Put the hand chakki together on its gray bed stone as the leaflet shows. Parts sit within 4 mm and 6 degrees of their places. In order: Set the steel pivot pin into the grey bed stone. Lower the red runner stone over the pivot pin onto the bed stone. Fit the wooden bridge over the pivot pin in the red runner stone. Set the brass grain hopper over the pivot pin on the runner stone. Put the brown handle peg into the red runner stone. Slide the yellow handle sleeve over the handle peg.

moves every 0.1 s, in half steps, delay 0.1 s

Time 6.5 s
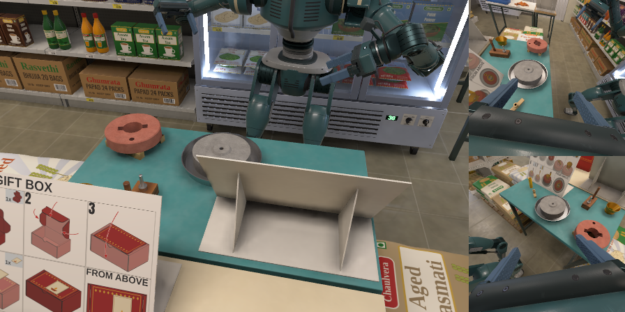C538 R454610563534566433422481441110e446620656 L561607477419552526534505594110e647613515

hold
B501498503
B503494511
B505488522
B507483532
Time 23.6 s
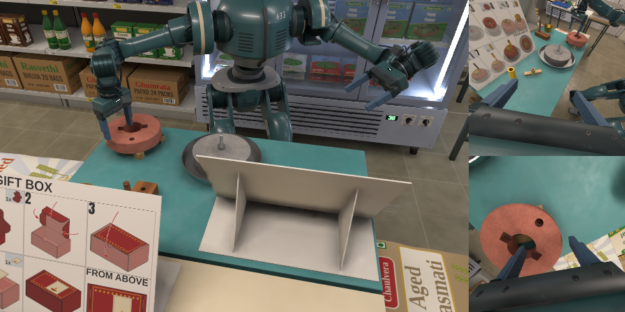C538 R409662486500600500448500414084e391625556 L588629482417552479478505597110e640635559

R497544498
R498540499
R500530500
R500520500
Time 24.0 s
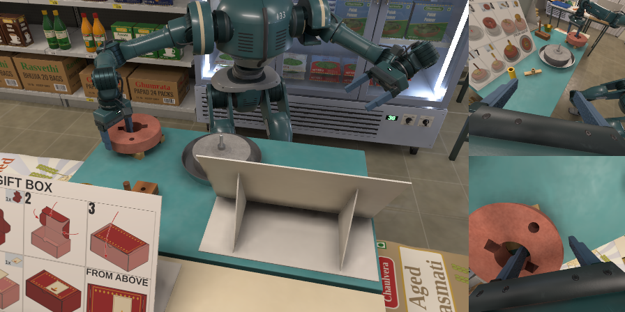C538 R408671486500600500448500414084e391628557 L588629482417552479478505597110e640635559

hold
R500502500
R502500501500500500460
R502500501500500500460
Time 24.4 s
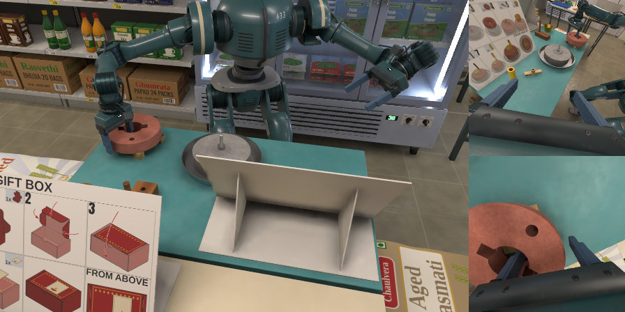C538 R408674486500600500448500414084e391629557 L588629482417552479478505597110e640635559

R500500500500500500460
hold
hold
hold
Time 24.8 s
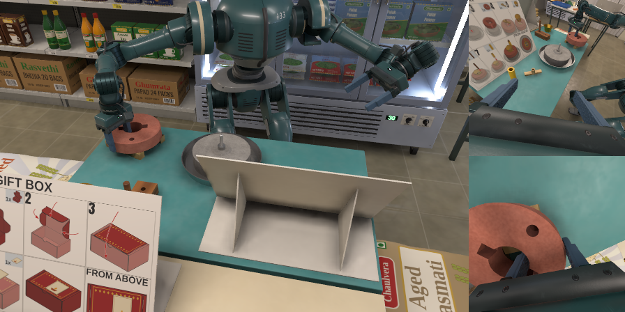C538 R408674486500600501448501414059e391629557 L588629482417552479478505597110e640635559

hold
hold
R498490499
R498478499
R501460498
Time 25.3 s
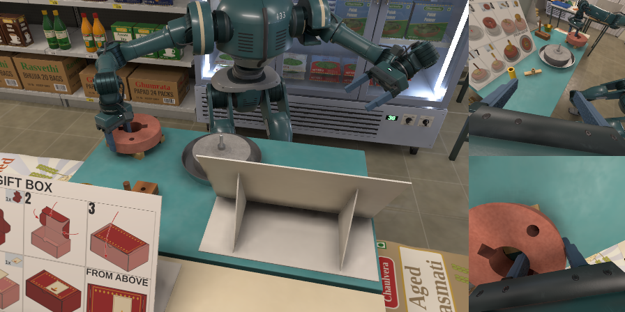C538 R408674486500600500448500415058e391629558 L588629482417552479478505597110e640635559

R508440499500502500500
R524420498505508496500
R538398493506510495500
R557400487506510495500
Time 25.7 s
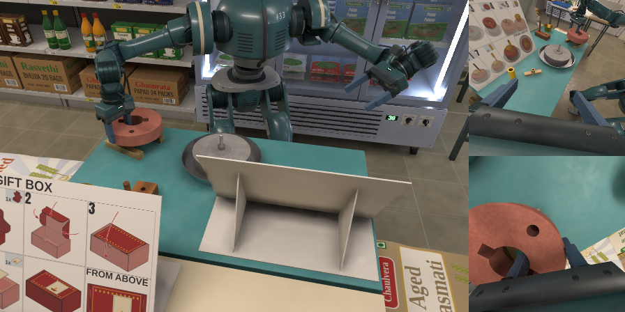C538 R411663484498600497444497417059e391627556 L588629482418552479478505597110e640635559

R572416483506510495500
R581436480505512496500
R588446478505514496500
R594454477506514495500
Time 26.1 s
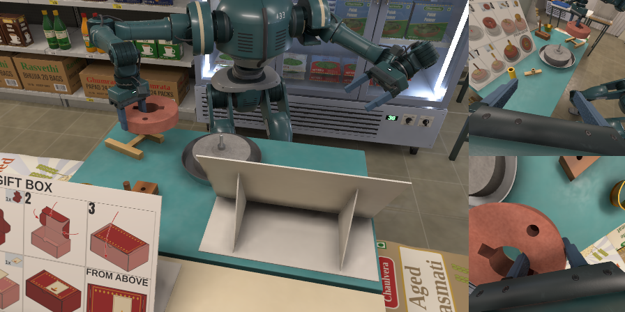C538 R427650479497600497437496422059e391603548 L588629482418553479478505597110e640635559

R598458475508512493500
R599464473506512492500
R600468472503512492500e562444439
R600470472503512492500e565458439
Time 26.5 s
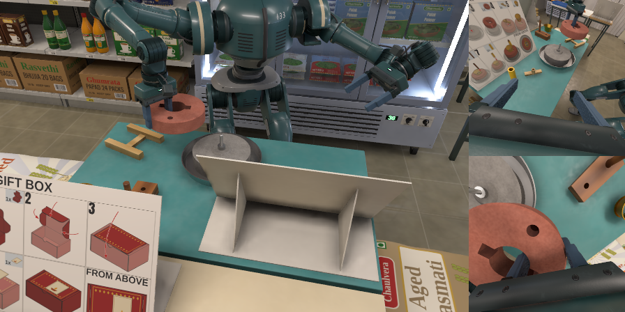C538 R448645474497600498429497430059e403578536 L588629482418552479478505597110e640635559

R599472473504512491500e569462444
R593476474503510492500
R584480477503508492500
R569486481504508491500
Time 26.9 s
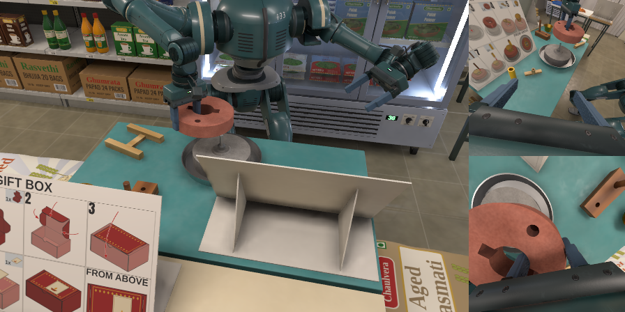C538 R468644468496600499423496436059e418569523 L588629481418552479478505597110e640635559

R555490483504506491500
R535494489504504491500
R521496495
R510492500
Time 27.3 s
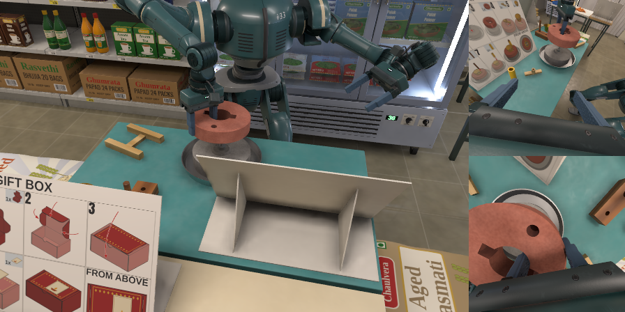C538 R478646465497600499421497439059e429567517 L588629481417552479478505597110e640635559

hold
hold
R502482504505502489500
hold
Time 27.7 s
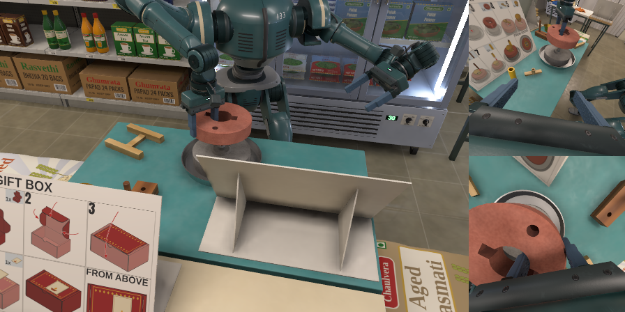C538 R478647465497600499421497439059e429567516 L588629481417552479478505597110e640635559

R503484502507500490500
R503484502507500490500
R502484504507500490500
hold
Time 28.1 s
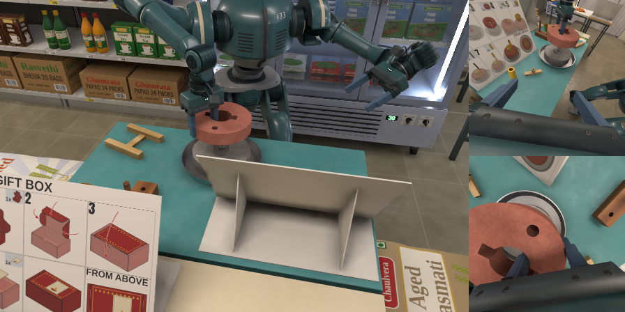C538 R478647464499600500420500440059e429568516 L588629481417552479478505597110e640635559

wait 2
R504484505506500492500
R504490505
R505500504
R505516504
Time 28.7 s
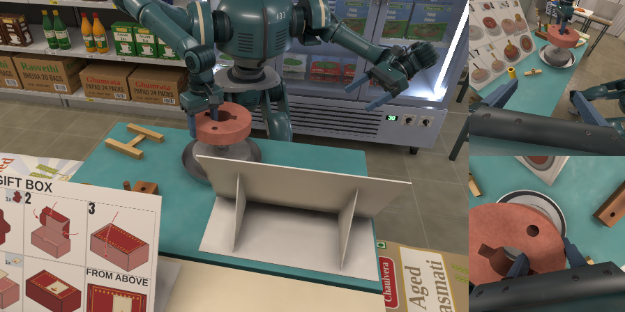C538 R478648465500600501420500439059e428568516 L588629482417552479478505597110e640635559

R504528505508500493500
R501534506
R502534504
R504530505
